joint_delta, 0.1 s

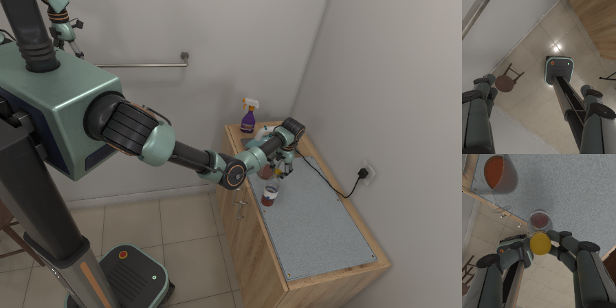R joints 37 30 58 -156 99 -94, 563 -496 214, 0 0 -100, -21 -98 0, 19, tips 0 -18 144, 12 19 146, -12 16 145. L joints 13 122 138 -58 76 -49, 313 327 509, 0 0 -100, 0 -100 0, 126, tips 0 75 145, 12 -74 147, -12 -74 147. Torso joints 892. Camera -256 -635 1055, 65 29 -70, 51 -85 12

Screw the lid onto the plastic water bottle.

R507496480495493704485t500526487i500475489m500481493 L494515498509488493500
